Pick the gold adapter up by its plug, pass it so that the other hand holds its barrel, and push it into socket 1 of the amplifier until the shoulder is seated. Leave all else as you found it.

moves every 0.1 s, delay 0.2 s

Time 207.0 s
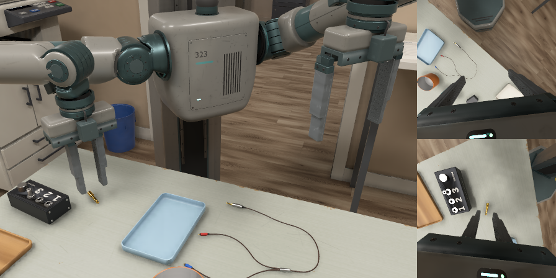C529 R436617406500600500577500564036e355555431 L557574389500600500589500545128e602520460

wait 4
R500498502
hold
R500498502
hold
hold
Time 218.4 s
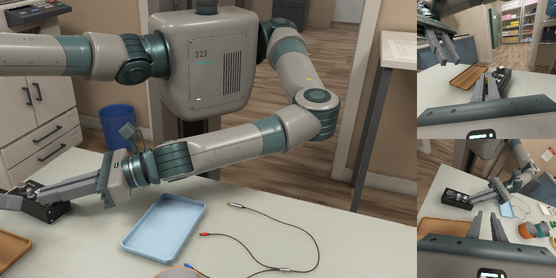C529 R416598369562559553578464449024e366547418 L415612391403523489488499599008e557587434

hold
L501503502
L501501502500500499516
hold
hold
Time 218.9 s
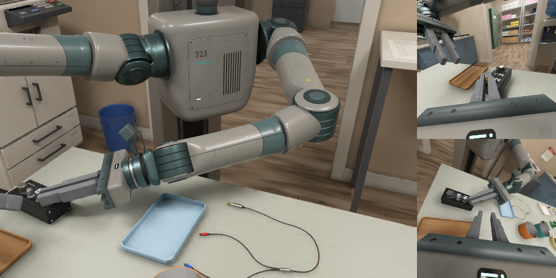C529 R416598369562559553578464449024e366547418 L415612391403523489488500599008e557588434

L500497501
L502496502
L509491503
L519483504
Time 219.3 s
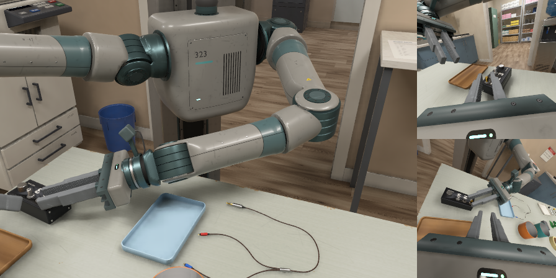C529 R416598369562559553578464449024e366547418 L415613391404524489488500599024e557587434

L532474505
R501498502 L540467506
L543465507
L539468506
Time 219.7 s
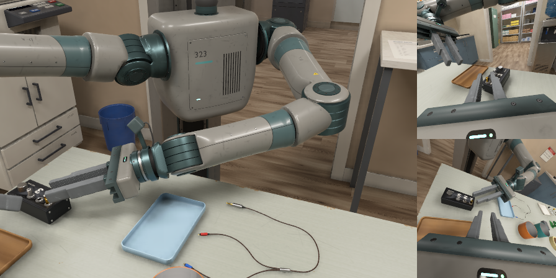C529 R416598369562558553578464449024e366547418 L424605392404524488488500599024e565581434

L528477505
hold
hold
hold
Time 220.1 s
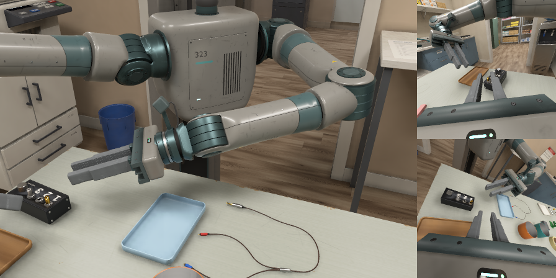C529 R416598369562558553578464449024e366547418 L433599393404524489488500599024e575574435

hold
hold
hold
hold
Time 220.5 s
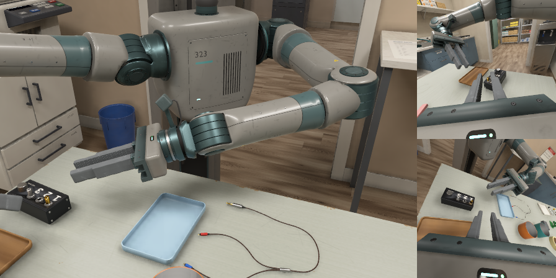C529 R416598369562558553578464449024e366547418 L433598393404524489488499599024e576575435

hold
hold
hold
hold
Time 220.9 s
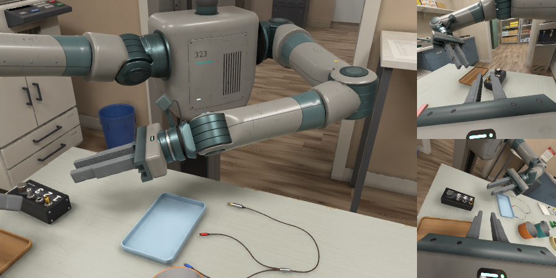C529 R416598369562559553578464449024e366547418 L433598393404524489488499599024e576575435

done
